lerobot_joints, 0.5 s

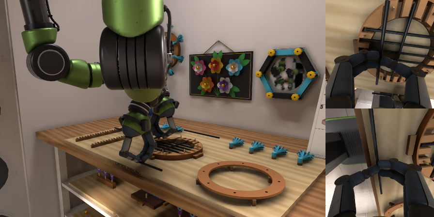R joints -43 -4 90 26 -112 47, 282 19 770, 6 0 -100, 100 0 6, 0, tips 0 -9 129, 12 5 131, -12 5 131. L joints -11 0 89 35 -82 98, 457 100 788, 1 9 -100, 1 -100 -9, 2, tips 0 10 129, 12 -9 130, -12 -9 130. Torso joints 694. Base. Camera -181 -543 1048, 70 70 -17, 70 -71 -2
{"right_j1.pos": -43.1, "right_j2.pos": -3.7, "right_j3.pos": 89.6, "right_j4.pos": 25.8, "right_j5.pos": -112.0, "right_j6.pos": 47.3, "right_grip.pos": 0, "right_thumb_x.pos": 0.0, "right_thumb_y.pos": -9.1, "right_thumb_z.pos": 129.3, "right_index_x.pos": 11.5, "right_index_y.pos": 5.0, "right_index_z.pos": 130.7, "right_middle_x.pos": -11.5, "right_middle_y.pos": 5.0, "right_middle_z.pos": 130.8, "left_j1.pos": -10.7, "left_j2.pos": 0.1, "left_j3.pos": 88.8, "left_j4.pos": 34.5, "left_j5.pos": -82.3, "left_j6.pos": 98.1, "left_grip.pos": 1, "left_thumb_x.pos": 0.0, "left_thumb_y.pos": 9.7, "left_thumb_z.pos": 129.0, "left_index_x.pos": 11.5, "left_index_y.pos": -8.8, "left_index_z.pos": 130.3, "left_middle_x.pos": -11.5, "left_middle_y.pos": -9.2, "left_middle_z.pos": 130.2, "t1.pos": 694.3, "forward.pos": 0.0, "left.pos": 0.0, "turn_left.pos": 0.0}

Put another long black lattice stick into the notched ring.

{"right_j1.pos": -43.1, "right_j2.pos": -3.7, "right_j3.pos": 89.6, "right_j4.pos": 25.8, "right_j5.pos": -112.0, "right_j6.pos": 47.3, "right_grip.pos": 0, "right_thumb_x.pos": 0.0, "right_thumb_y.pos": 6.9, "right_thumb_z.pos": 118.3, "right_index_x.pos": 11.5, "right_index_y.pos": -9.0, "right_index_z.pos": 120.8, "right_middle_x.pos": -11.5, "right_middle_y.pos": -9.0, "right_middle_z.pos": 120.9, "left_j1.pos": -10.5, "left_j2.pos": 0.3, "left_j3.pos": 86.6, "left_j4.pos": 34.8, "left_j5.pos": -80.7, "left_j6.pos": 96.8, "left_grip.pos": 0, "left_thumb_x.pos": 0.0, "left_thumb_y.pos": 5.5, "left_thumb_z.pos": 126.7, "left_index_x.pos": 11.5, "left_index_y.pos": -4.3, "left_index_z.pos": 128.4, "left_middle_x.pos": -11.5, "left_middle_y.pos": -5.6, "left_middle_z.pos": 127.6, "t1.pos": 694.3, "forward.pos": 0.2, "left.pos": 0.2, "turn_left.pos": 0.0}
